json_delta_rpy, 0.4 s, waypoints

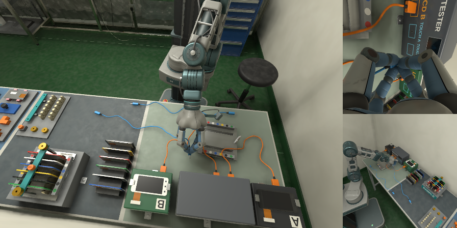R 587 207 89, 66 21 -72, 70 -53 48, 5, tips 0 -16 154, 8 0 151, 0 8 151, -16 0 155. Base. Camera 822 217 689, -51 -18 -84, -34 94 0

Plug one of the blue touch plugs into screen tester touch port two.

{"arm": {"position": {"x": 24.6, "y": 6.5, "z": -10.2}, "rotation": {"roll": -0.6, "pitch": -0.4, "yaw": -5.6}, "grip": 0.00, "thumb": {"thumb_x": 0.0, "thumb_y": 31.0, "thumb_z": -23.0}, "index": {"index_x": -37.0, "index_y": 0.0, "index_z": -37.0}, "middle": {"middle_x": 0.0, "middle_y": -36.9, "middle_z": -37.0}, "ring": {"ring_x": 47.0, "ring_y": 0.0, "ring_z": -46.0}}, "base": {"forward": -0.1, "left": 0.0, "turn_left": 0.0}}
